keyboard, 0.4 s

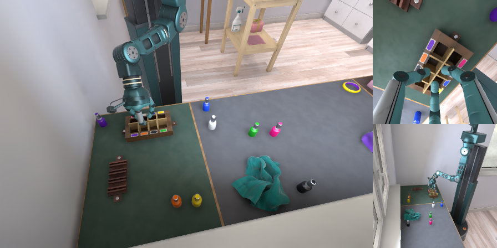R -176 538 426, 0 100 0, -19 0 98, 30, tips 0 -20 152, 21 12 155, -22 13 155. Base. Camera 622, -1 80 59, 100 1 0

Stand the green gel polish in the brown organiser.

> d34 r23 s2 q5 z3 thumb 0 -5 0 index -1 -1 -2 middle 2 -1 -4
